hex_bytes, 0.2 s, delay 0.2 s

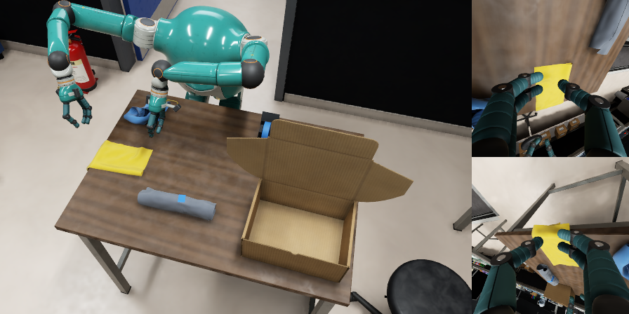R -587 1092 976, 17 87 -47, 51 33 80, 22, tips 0 -20 145, 12 19 146, -12 19 147. L -295 1065 910, -22 90 -37, -18 -41 -89, 23, tips 0 21 146, 12 -19 147, -12 -19 146. Base. Camera 1184, 1 80 60, 100 -1 0

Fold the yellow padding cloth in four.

7B68158197F48297C3D388008008008008008008008008007E97FC833813814808D1C800800800800800800800800800800800800
